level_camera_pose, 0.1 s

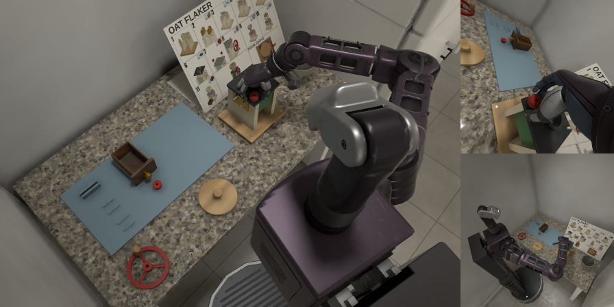R 70 824 660, 0 100 0, -100 0 7, 38, tips 13 14 105, 20 65 106, 5 66 105, -9 34 55, -18 33 50. Base. Camera 1001, 0 87 50, 100 0 0
R518706415500600500400500507038t500500500i500500500m500500500r500500500l500500500 B500500500

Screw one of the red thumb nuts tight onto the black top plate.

R517706415500600500404500471026t501510499i500495499m500493499l500500498
